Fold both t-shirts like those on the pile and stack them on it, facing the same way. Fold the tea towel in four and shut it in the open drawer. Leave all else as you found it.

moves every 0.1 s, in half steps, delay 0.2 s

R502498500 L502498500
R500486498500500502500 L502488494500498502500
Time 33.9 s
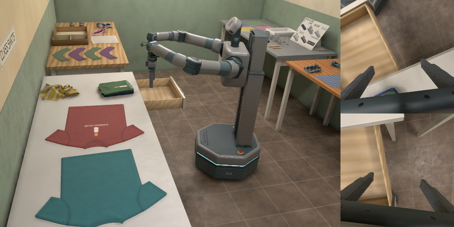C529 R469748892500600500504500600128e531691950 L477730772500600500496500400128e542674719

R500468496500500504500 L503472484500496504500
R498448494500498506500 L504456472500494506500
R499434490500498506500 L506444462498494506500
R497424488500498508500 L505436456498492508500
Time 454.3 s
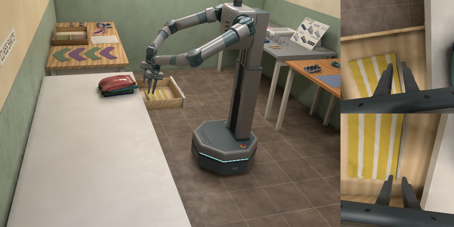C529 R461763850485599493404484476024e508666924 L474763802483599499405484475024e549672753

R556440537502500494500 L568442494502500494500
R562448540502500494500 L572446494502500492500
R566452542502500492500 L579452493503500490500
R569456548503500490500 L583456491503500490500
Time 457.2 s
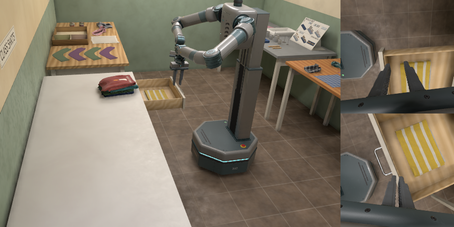C529 R520746864489595470405498530008e525669967 L522738790493600507406496467037e573660716

R553518485481534517500 L543488480504494500500
R553520481481534517500 L543488480
R551522479481534517503 L543488480504496500504
R549524477481534517503 L543488482502496500500
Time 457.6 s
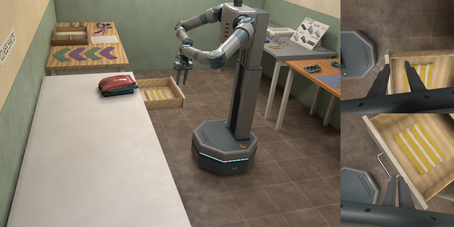C529 R529749862477590464412497548008e532679969 L529737787493599508407496464041e579659711

R547526479481534517489 L543488482502494500500
R543528476481534517500 L543488480502494498500
R537530478479534517500 L543488480504494498505
R531532478481534517500e576578472 L543488480
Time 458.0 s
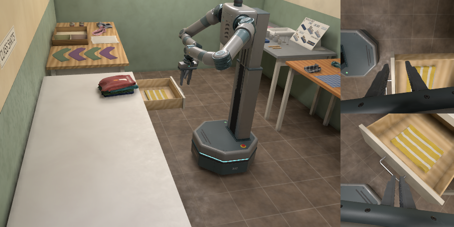C529 R537753859463584461422495562011e543695967 L535735785493599509408497462045e586658706

R525532479481534517500e576572470 L541488482504496500500
R517530479481532517500e572566468 L541488482502496500500
R511532483481532517500e572560468 L543490482502494500504
R503532484485530519500e564552466 L543488482502494500500
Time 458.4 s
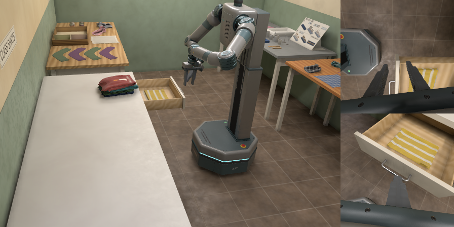C529 R543758855448576461436497577000e556709962 L542733781493599511409498459050e593656702

R499532486487526519500e556546463 L543488482504494500500
R495534486491524522500e550542461 L543488482
R495536486491522520500e546540459 L543488482504496498504
R495538486493522520500e545536455 L541488482502496498500
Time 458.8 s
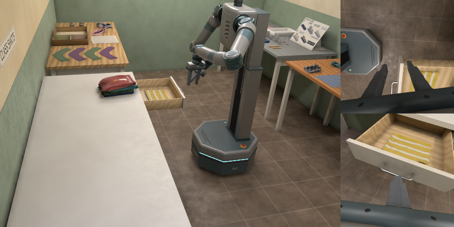C529 R544765851433565465453499588000e567718957 L550731778492599512410498456054e601655699

R493538488493522520500e543534454 L541488482502494498500
R491540487493522520500e541532450 L541488482502494500500
R491538487491520520500e537530452 L541488484504494500500
R492526492493514514500e526520463 L531490490
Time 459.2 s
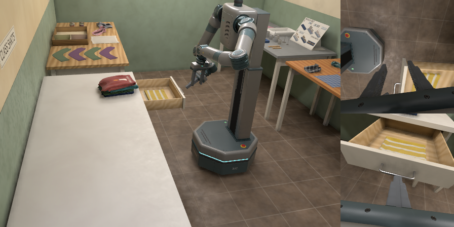C529 R542771849422555472465499594000e575725950 L557730774492599514412499453058e609652695

Re513510481 L516494495502498500503
L506498500500500500500
hold
R500500502500500500500
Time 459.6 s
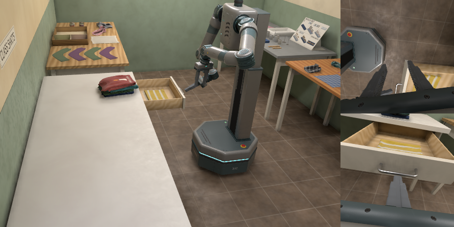C529 R541776847415547477474500597000e580729943 L562728772491598515413500451059e616650693

L502498502
hold
hold
hold
hold
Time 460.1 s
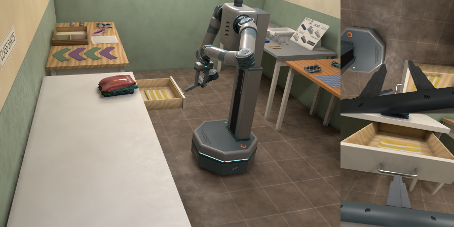C529 R541777847415547478474500597000e580729943 L562728772492598515413500451061e616650693

hold
R500500504 L500498504
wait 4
R492498498500502500500
R484498495
R478496493498502500500
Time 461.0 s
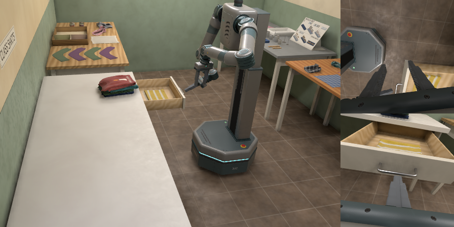C529 R541777847415547478474500597000e580729943 L562728772491598515413500451061e616650693

R478498495
R478498495
R478498495
R474498495
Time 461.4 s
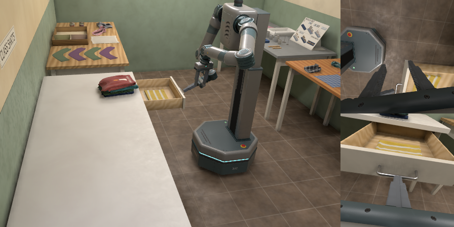C529 R538777846415547478475500597000e579729942 L562728772491598515413500451061e616650693

R470498494e478494491
R460498492e473494488
R449498489e467492486
R441498487e467492484
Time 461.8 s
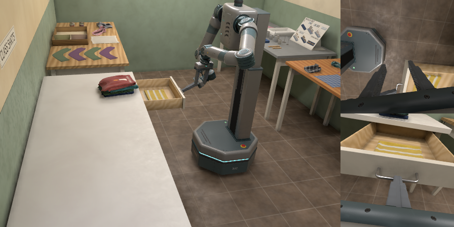C529 R535776845415547478475500597000e577728942 L562728772491598515413500451061e616650693

R437498486e467492484
R433498484e465492482
R431498484e463492482
R427498484e463490480
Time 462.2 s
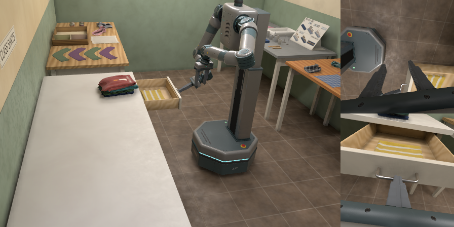C529 R527776843415548478475500597000e573727940 L562728772491598515413500451061e616650693

R425498484e463488480
R425498484e463488478
R425498484e463488478
R425498484e463488478
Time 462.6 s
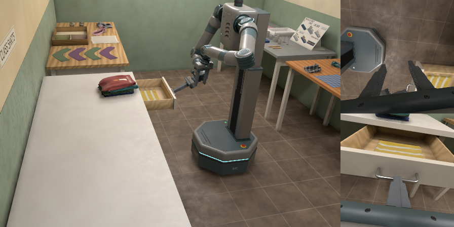C529 R518776841415548478475500597000e567725938 L562728772491598515413500451061e616650693

R425498484e463488476
R425498484e463486476
R425498484e465486474
R425498484e465486474
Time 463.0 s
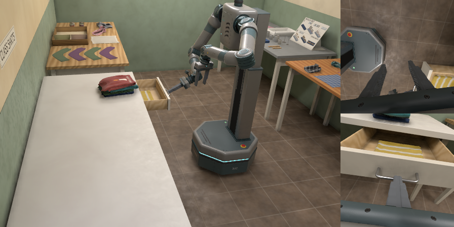C529 R507776838415548478475500597000e561723935 L562728772491598515413500451061e616650693

R425498484e466486472
R427498484e468486472
R427498484e468486472
R431498486e470486472
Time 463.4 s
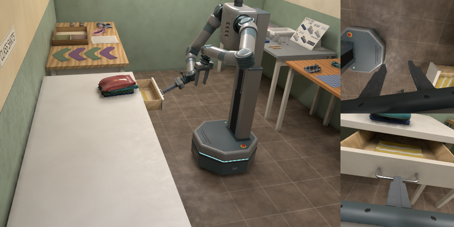C529 R494776835415548478475500597000e556721931 L562728772491598515413500451061e616650693

R433498486e472486472
R435498486e474488470
R437498488e474488470
R441498489e476488473
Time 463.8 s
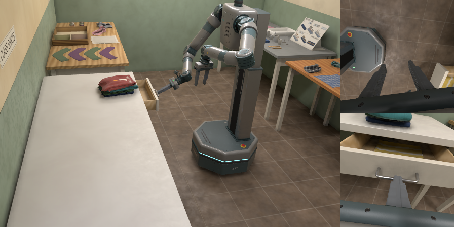C529 R484776832415548478475500597000e551719927 L562728772491598515413500451061e616650693

R445498489e478488473
R448498491e480488473
R452498491500502502500e481490475
R456498493
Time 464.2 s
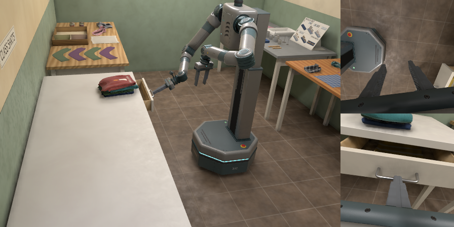C529 R476776830415548478475500597000e547717924 L562728772491598515413500451061e616650693

R460498494
R464498496
R470498496
R478498499
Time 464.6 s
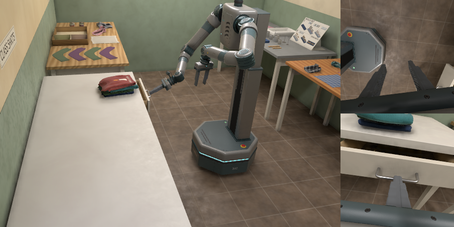C529 R469776828415547478475500597000e545716921 L562728772491598515413500451061e616650693

hold
hold
hold
R490498501
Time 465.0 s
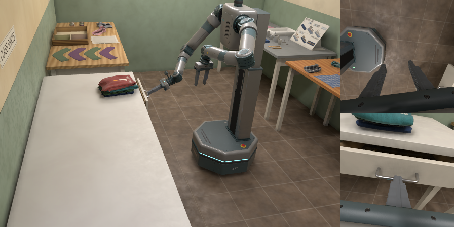C529 R466776827415547478475500597000e544715919 L562728772491598515413500451061e616650693

R486498501
R482498499
R478498499
R478498499
R478498499500500502500
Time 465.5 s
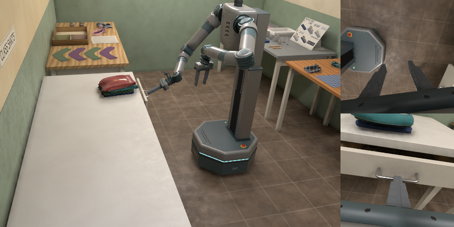C529 R465776827415547478475500597000e544715919 L562728772491598515413500451061e616650693

R478498499
R478498499
R478498499
R478498499
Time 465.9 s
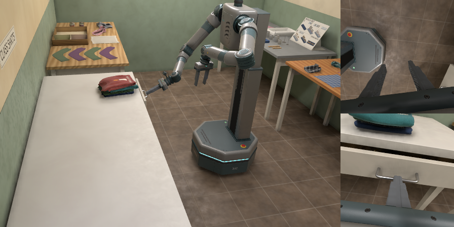C529 R462776827415547478475500597000e543714918 L562728772491598515413500451061e616650693

R478498499
R478498499
R478498499
R478498499
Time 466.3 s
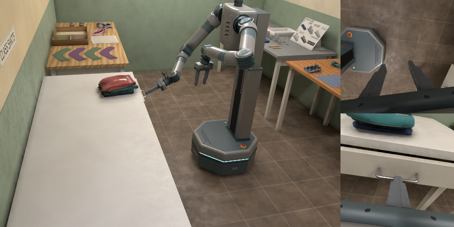C529 R460776826415547478475500597000e542714916 L562728772491598515413500451061e616650693

R478498499e489490481
R476498499e487490481
R476498499
R478498499
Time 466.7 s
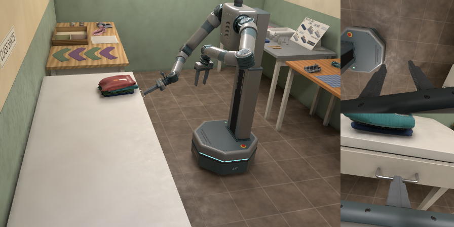C529 R457776825415547478475500597000e541713915 L562728772491598515413500451061e616650693

R478498499
R478498499
R478498499
R478498499
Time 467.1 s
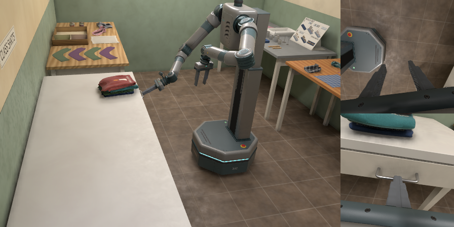C529 R455776825415547478475500597000e540712913 L562728772491598515413500451061e616650693

R478498499
R478498499
R478498499
R478498499
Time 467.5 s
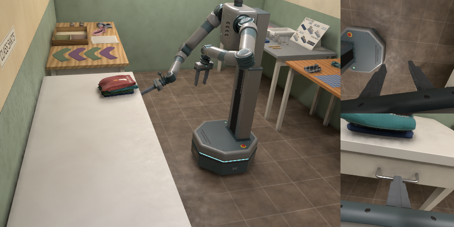C529 R452776824415547478475500597000e539711912 L562728772491598515413500451061e616650693

R478498499
R478498499
R478498499
R478498499
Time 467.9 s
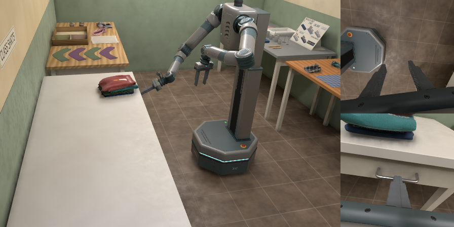C529 R450776823415547478475500597000e539711910 L562728772491598515413500451061e616650693

R478498499
R478498499
R476498499
R470498496
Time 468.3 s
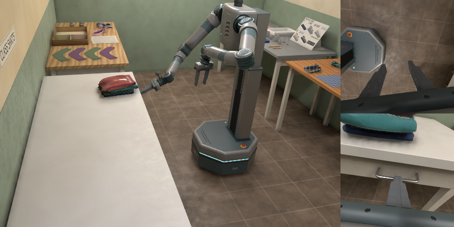C529 R448776823415547478475500597000e538710909 L562728772491598515413500451061e616650693

R500500502
hold
R500500502
hold
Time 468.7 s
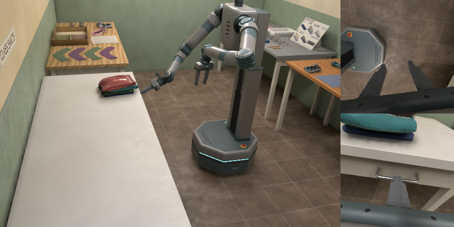C529 R448776823415547478475500597000e538710908 L562728772491598515413500451061e616650693

R498500502500500500500
hold
R506498504
R525498509
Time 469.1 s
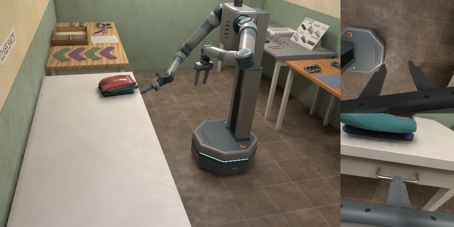C529 R448776823414547478475500597000e539711909 L562728772491598515413500451061e616650693

R547498515500500500510
R563494518500500500508e518516537
R569492520500500502510e520514539
R573492520e522516539
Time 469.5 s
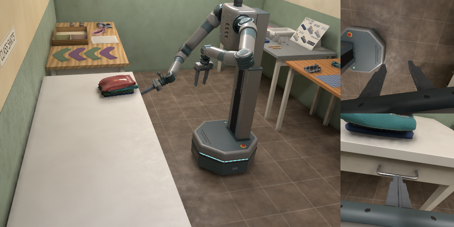C529 R451777824415547478475500597000e540712911 L562728772492598515413500451061e616650693

R575490524500500500509e524516543
R581484527500500498500e523516547
R588476531500502496514e523512553
R598464534500500494500
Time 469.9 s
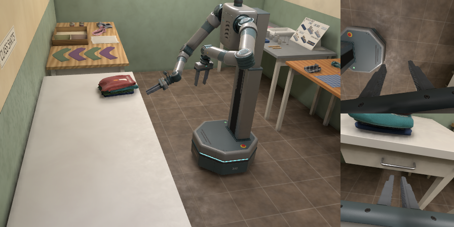C529 R465775828415547478475500597019e543714918 L562728772491598515413500451061e616650693

R602454536500500494515
R602442538502500494500e523506555
R598438536502500494512e519502549
R588434531e514500539
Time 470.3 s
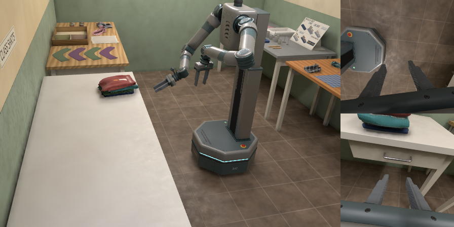C529 R481769833416550478475500597048e548716928 L562728772491598515413500451061e616650693

R579436527500500494509e512500531
R567436522500502494500e507498520
R559436519502502492508
R555436517502500492500
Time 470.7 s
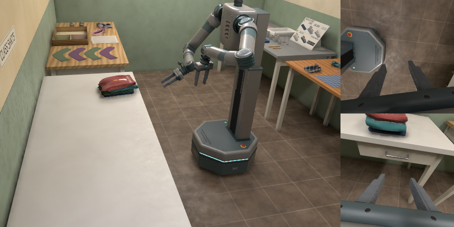C529 R495759838418553479475500597069e551717936 L562728772491598515413500451061e616650693

R553436515503500490507
R549434515503500490500
R547432513503500490507e489496489
R543430513503500490500e485494485
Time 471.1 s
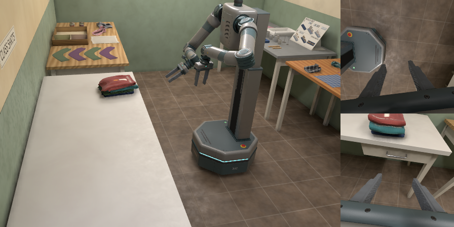C529 R504748840421558479475500597084e551716939 L562728772492598515413500451061e616650693

R537428510502502492505e481494479
R533426510502502492500e480492473
R530424508503500490504
R524422507503500490500
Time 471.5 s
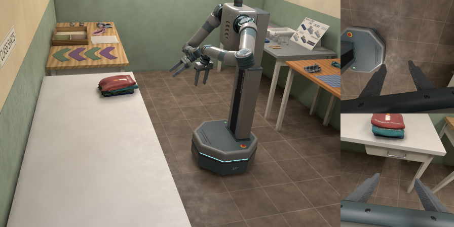C529 R511737842424562480475500597096e549716937 L562728772492598515413500451061e616650693

R516430505502500492500
R510454505
hold
hold
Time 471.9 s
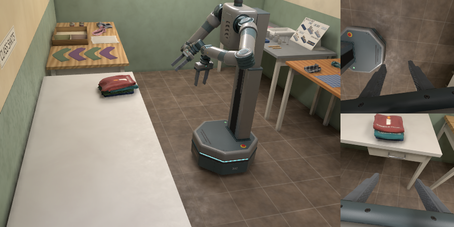C529 R515726843427566481475500597100e546714931 L562728772491598515413500451061e616650693

hold
hold
hold
hold
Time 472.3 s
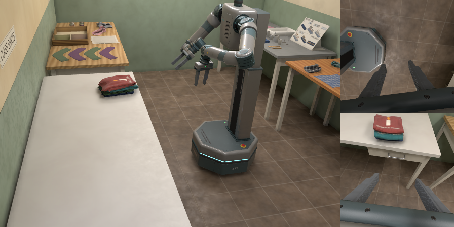C529 R515723843428567482475500597100e545714930 L562728772491598515413500451061e616650693

hold
hold
hold
hold
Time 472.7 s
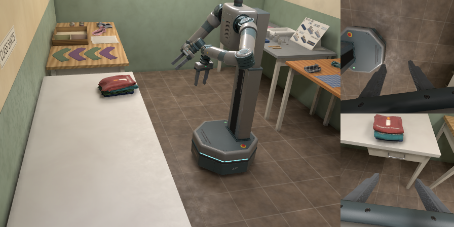C529 R515723843428567482475500597100e545714930 L562728772491598515413500451061e616650693

hold
hold
hold
hold
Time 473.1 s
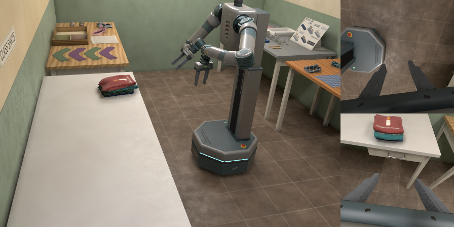C529 R515723843428567482475500597100e545714930 L562728772491598515413500451061e616650693

done
